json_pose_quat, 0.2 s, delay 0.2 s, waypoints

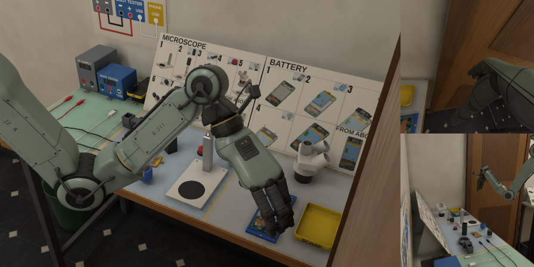R 406 -450 269, 15 -10 -98, -35 -94 5, 115, tips 19 -13 148, 27 125 149, 5 126 150, -16 126 145. Base. Camera -135 -715 863, 63 50 -59, 63 -77 1
{"arm": {"position": [0.406, -0.450, 0.269], "rotation": [0.037, 0.981, -0.174, 0.081], "gripper": 0.115, "thumb": [0.019, -0.013, 0.148], "index": [0.027, 0.125, 0.149], "middle": [0.005, 0.126, 0.150], "ring": [-0.016, 0.126, 0.145]}, "base": [0.000, 0.000, 0.000]}

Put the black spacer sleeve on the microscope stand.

{"base": [0.039, 0.000, 0.000]}
